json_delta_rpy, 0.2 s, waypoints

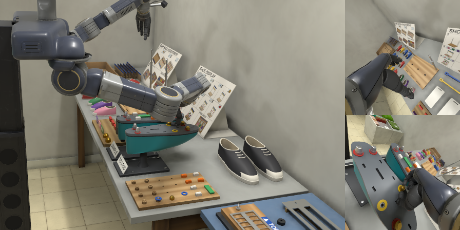R 499 27 152, -2 5 -100, -49 87 5, 10, tips 17 29 106, 17 65 108, 6 43 74, -10 40 66, -22 39 59. L 540 559 429, -1 0 -100, -34 -94 0, 96, tips 15 12 123, 21 -106 124, 4 -106 125, -13 -107 122, -28 -104 102. Base. Camera -43 -1451 753, 33 88 -33, 94 -33 6

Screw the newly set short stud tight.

{"right": {"position": {"x": -1.0, "y": 1.6, "z": 0.7}, "rotation": {"roll": 0.0, "pitch": 0.1, "yaw": 22.3}, "thumb": {"thumb_x": 0.0, "thumb_y": 0.1, "thumb_z": 0.0}, "index": {"index_x": -0.2, "index_y": -0.3, "index_z": -0.1}, "middle": {"middle_x": -0.3, "middle_y": 0.3, "middle_z": 0.0}, "ring": {"ring_x": 0.0, "ring_y": -0.2, "ring_z": -0.1}, "little": {"little_x": 0.4, "little_y": -0.4, "little_z": 0.0}}, "left": {"position": {"x": 0.3, "y": 0.6, "z": -0.4}, "rotation": {"roll": -0.1, "pitch": 0.0, "yaw": -0.1}}}
